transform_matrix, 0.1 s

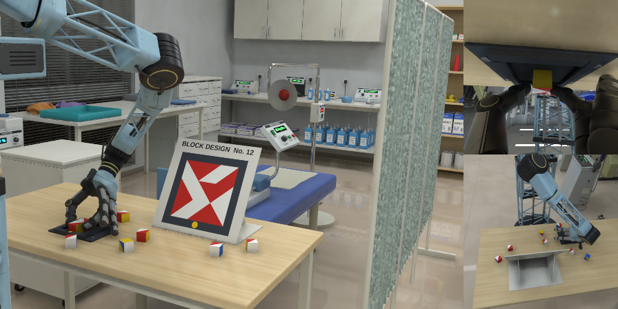R 524 18 36, -72 14 -68, -20 -98 1, 35, tips 0 -31 176, 30 113 167, 0 27 178, -30 106 170. Camera -815 -766 559, 95 23 -20, 24 -97 3
matrix: 0.661 -0.196 -0.724 0.524 -0.141 -0.980 0.137 0.018 -0.737 0.012 -0.676 0.036; gripper: 0.035; thumb: 0.000 -0.031 0.176; index: 0.030 0.113 0.167; middle: 0.000 0.027 0.178; ring: -0.030 0.106 0.170

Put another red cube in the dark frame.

gripper: 0.038; thumb: 0.000 -0.033 0.176; index: 0.030 0.120 0.161; middle: 0.000 0.029 0.178; ring: -0.030 0.120 0.161
